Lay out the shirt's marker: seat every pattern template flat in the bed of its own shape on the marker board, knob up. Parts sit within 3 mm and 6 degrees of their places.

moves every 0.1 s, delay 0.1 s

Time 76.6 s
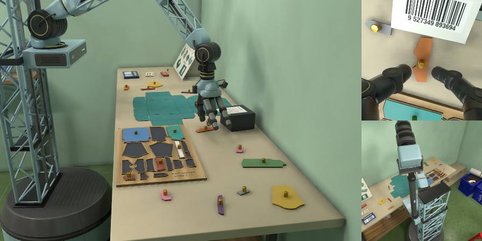C521 R530632608500600500546500411030t500472676i530625657m500525678r470624657e456485652

R500514501t500504500
R500512500t500504500m500495500
R500508500t500504500m500495500
R500505500t500504500m500495500
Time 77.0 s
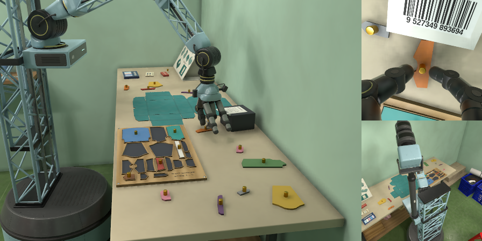C521 R530636609500600500546500411021t500476675i530625657m500521678r470624657e457488652

Rt500504500m500495500
Rt500504500m500495500
Rt500504500m500495500
Rt500501501m500499500
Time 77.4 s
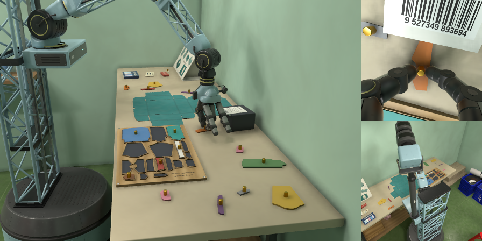C521 R530638609500600500546500411011t500481675i530625657m500515678r470624657e457489651

Rt500502499i500499501m500494497
Rt500505498i500496504m500489495r500496503
R500497500t500509496i500491507m500485493r500491507
R499494499i500491507m500486494
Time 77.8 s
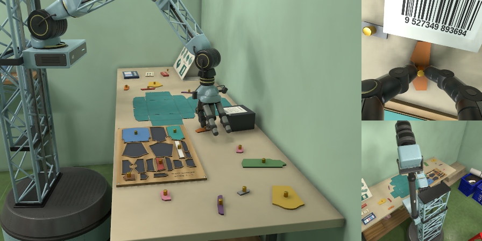C521 R530638609500600500546500411008t500482676i530622659m500513678r470622659e457489651

R497488496500498500500t500509497i500492506r500492506
R494485491500496500500i500492506r500492506
R487482482500492500500i500492505r500492505
R479482471500488500500i500492505r500492505
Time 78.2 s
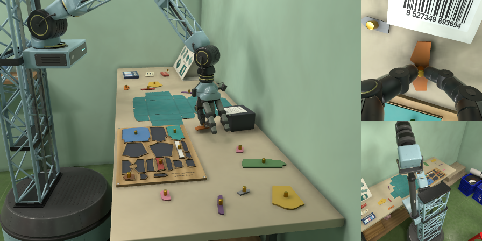C521 R529634607500600500548500412007t500482675i530613666m500513677r470613666e456486651

R470486459500483500500i500492505r500492505
R465490452501480500500i500492505r500492505
R463495449501478500500i500492504r500492505
R462497448500477500500
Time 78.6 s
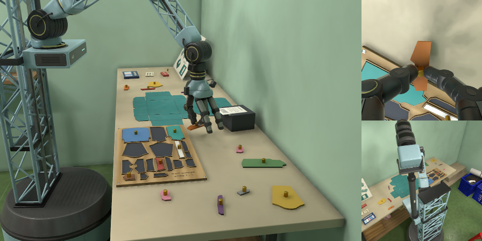C521 R518628592500600500567500425007t500483675i530603673m500513677r470603672e448480639

R462500448500478501500
R462500448500478501500i500497501
R462500448500478500500
R462500448500478500500
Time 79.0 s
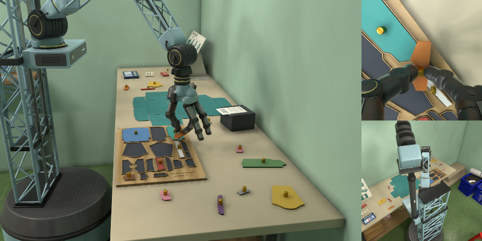C521 R501627568500600500589500454007t500483675i530596675m500513677r470598675e435478619

R462500449500478500500
R463500449500478500500
R462500448500478500500
R463501449500478500500
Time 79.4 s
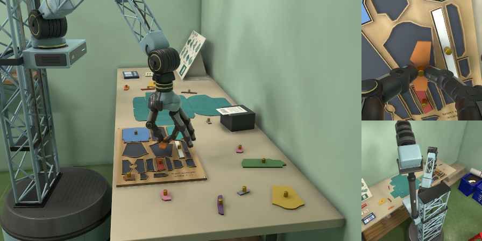C521 R488627549500600500598500481007t500483675i530596676m500513677r470598676e425479607

R466503453500480500500
R470504459500482500500
R478505469499486500500
R484505478499491500500
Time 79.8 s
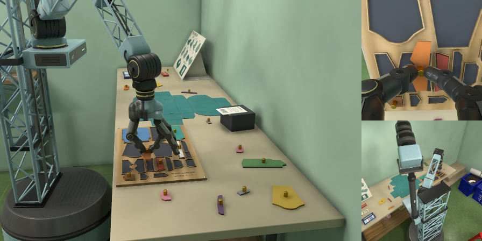C521 R473629528500600501599500513007t500483675i530595676m500513677r470598676e412485592

R491504489500495500500
R495503494500497500500
hold
hold
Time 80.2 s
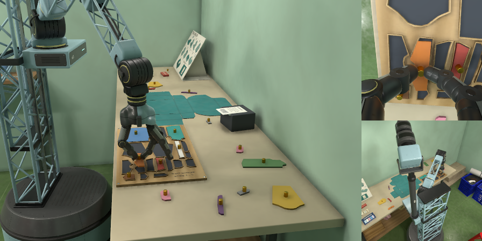C521 R469630523500600500598500520007t500483675i530595676m500513677r470598676e410487589

hold
hold
R500499500500502498500
R500499500500503496500
R499499500500503495500
